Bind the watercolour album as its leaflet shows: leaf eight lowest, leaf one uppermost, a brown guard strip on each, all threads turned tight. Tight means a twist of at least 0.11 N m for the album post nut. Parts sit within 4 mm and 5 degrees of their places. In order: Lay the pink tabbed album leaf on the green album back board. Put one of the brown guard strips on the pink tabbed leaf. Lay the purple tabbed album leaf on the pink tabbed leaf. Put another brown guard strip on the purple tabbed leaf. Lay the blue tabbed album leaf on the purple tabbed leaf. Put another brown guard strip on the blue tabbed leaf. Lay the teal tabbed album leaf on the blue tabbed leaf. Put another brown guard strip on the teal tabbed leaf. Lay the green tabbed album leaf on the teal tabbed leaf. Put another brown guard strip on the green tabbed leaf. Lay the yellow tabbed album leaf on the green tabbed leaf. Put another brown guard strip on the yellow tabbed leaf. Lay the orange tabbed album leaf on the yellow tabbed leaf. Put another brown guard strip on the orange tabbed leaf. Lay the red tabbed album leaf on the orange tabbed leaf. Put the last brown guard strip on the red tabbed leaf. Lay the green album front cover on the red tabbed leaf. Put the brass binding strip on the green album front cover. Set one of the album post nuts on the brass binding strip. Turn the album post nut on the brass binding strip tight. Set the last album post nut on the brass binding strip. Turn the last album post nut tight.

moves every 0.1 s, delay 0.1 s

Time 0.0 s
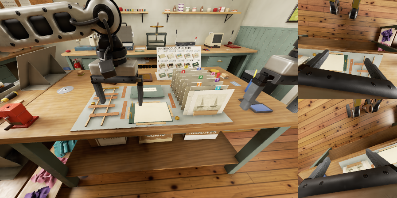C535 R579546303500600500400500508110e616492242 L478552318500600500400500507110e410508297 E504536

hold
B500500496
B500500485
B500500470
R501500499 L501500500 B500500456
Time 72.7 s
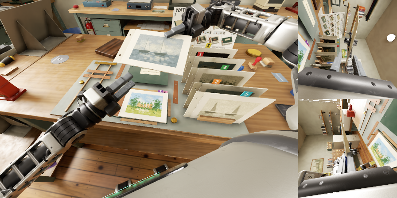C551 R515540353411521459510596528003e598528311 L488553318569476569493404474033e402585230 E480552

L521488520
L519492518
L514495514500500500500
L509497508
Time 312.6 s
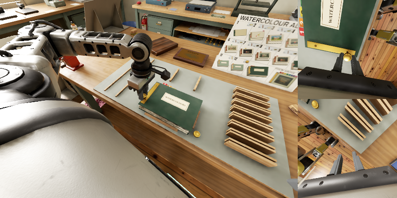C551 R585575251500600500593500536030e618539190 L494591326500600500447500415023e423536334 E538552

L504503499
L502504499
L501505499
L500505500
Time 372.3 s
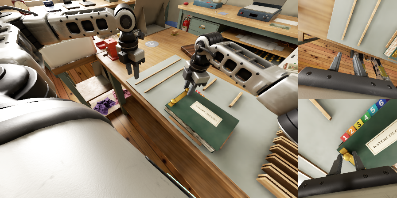C551 R547593336499600501536501407033e572539268 L482579348500600500574500433035e413528328 E538552

R500500500500449500500
R499500500500448499500
R500500500500448499500
R500500500500449500500
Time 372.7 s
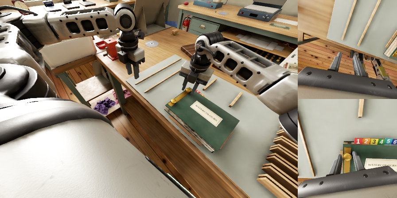C551 R547593336500600500591500459033e572538268 L482579348500600500574500433035e413528328 E538552

R500500500501449500500
R500500500501448500500
R500500500500448500500
R500500500500449500500
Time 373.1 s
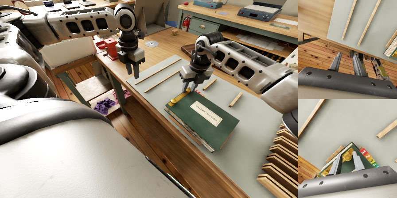C551 R546593336499600500589501545033e572537268 L482579348500600500574500433035e413528328 E538552

R500500500500449500500
R500500500500448499500
R500500500501448499500
R500500500501449500500
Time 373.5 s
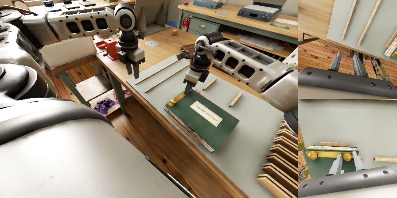C551 R547593336500600501531499595033e573536268 L482579348500600500574500433035e413528328 E538552

R500500500500449500500
R500500500500448500500
R500500500500448500500
R500500500500449499500
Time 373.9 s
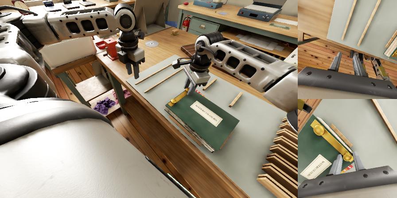C551 R546593336499600500463499593033e573535268 L482579348500600500574500433035e413528328 E538552

R500500500500449499500
R500500500500448500500
R500500500500448500500
R500500500500449500500
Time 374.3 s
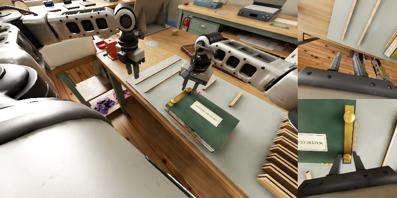C551 R547593336500600500408500540033e573534268 L482579348500600500574500433035e413528328 E538552

R500500500500454500500
R500500500500472500500
hold
hold
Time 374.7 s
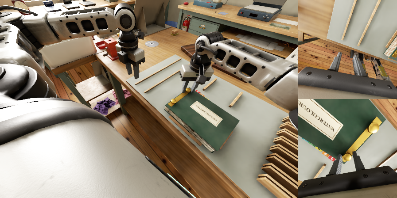C551 R547593336499600500400499497033e573534268 L482579348500600500574500433035e413528328 E538552

R500500500500500500487
hold
hold
hold
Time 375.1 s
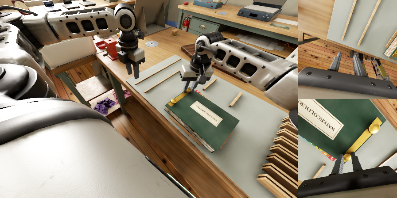C551 R547593336499600500400499497024e573534268 L482579348500600500574500433035e413528328 E538552

hold
R500500500500505500495
R500500500500513500500
R500501500500526500500
R500501500500540500500e500506499
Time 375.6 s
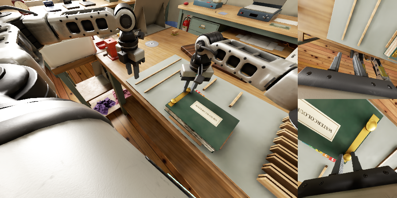C551 R546593336499600500402499518024e573534268 L482579348500600500574500433035e413528328 E538552

R500500500500549500500
R500500500500552500500
R500500500500552500500
R500500500500551501500
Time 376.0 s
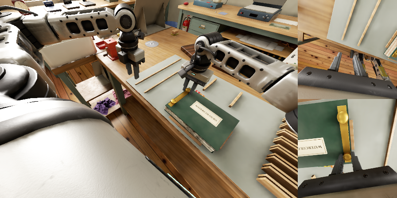C551 R546593336500600500442500581024e573536268 L482579348500600500574500433035e413528328 E538552

R500500500500551501500
R500500500500552500500
R500500500500552500500
R500500500500552501500
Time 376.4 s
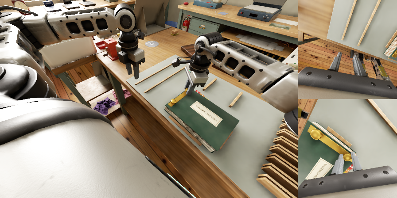C551 R546593336500600501516499599023e573536268 L482579348500600500574500433035e413528328 E538552

R500500500499551501500
R500500500499551500500
R500500500500552500500
R500500500500552500500
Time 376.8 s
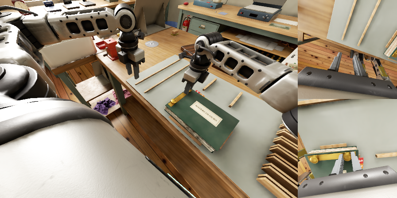C551 R546593336499600500581500558023e572537268 L482579348500600500574500433035e413528328 E538552

R500500500500551500500
R500500500500551500500
R500500500500552501500
R500500500500552501500
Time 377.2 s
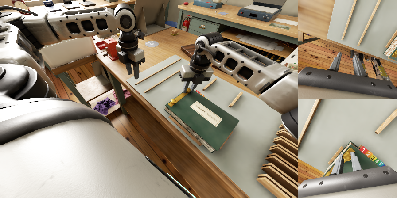C551 R547593336500600500599500484023e572537268 L482579348500600500574500433035e413528328 E538552

R500500500500552501500
R500500500500552501500e499507500
R500500500499551501500
R500500500500551501500
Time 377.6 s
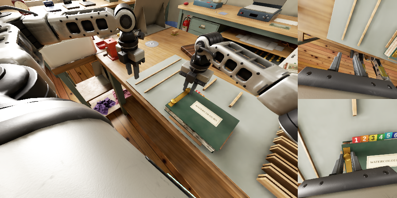C551 R546593336500600500550500413023e572539268 L482579348500600500574500433035e413528328 E538552

R500500500500552500500
R500500500500552501500
R500500500500552501500
R500500500499552500500
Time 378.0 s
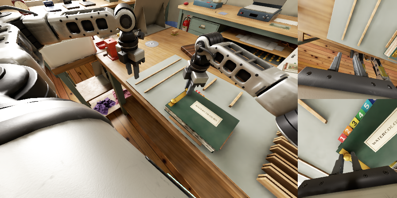C551 R546593336500600501483500401023e572540268 L482579348500600500574500433035e413528328 E538552

R500500500499551500500
R500500500500551501500
R500500500500538501500
R500499500500517501500
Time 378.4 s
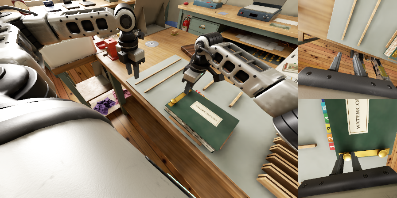C551 R546593336500600501423500436023e571541268 L482579348500600500574500433035e413528328 E538552

hold
hold
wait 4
R500498500500500500510
hold
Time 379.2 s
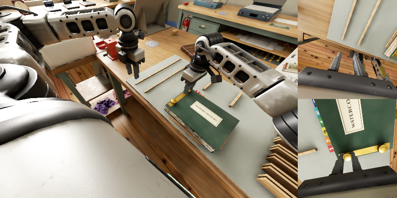C551 R547592336500600501421500439033e571541268 L482579348500600500574500433035e413528328 E538552

hold
hold
R500501500499498500500
R500501500500492500500
R500500500500482500500
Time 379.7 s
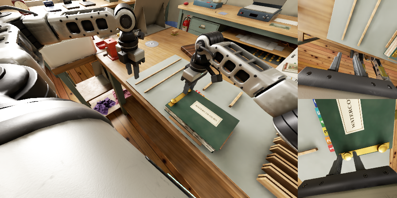C551 R546593336500600500423500436033e571541268 L482579348500600500574500433035e413528328 E538552

R500500500500467500500
R500500500500454500500
R500500500500449499500
R500500500501449499500
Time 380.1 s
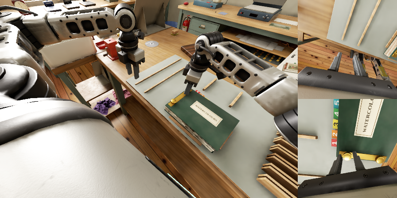C551 R547593336500600500477500403033e571540268 L482579348500600500574500433035e413528328 E538552

R500500500501449500500
R501500500500448500500
R500500500500448500500
R499500500500449500500
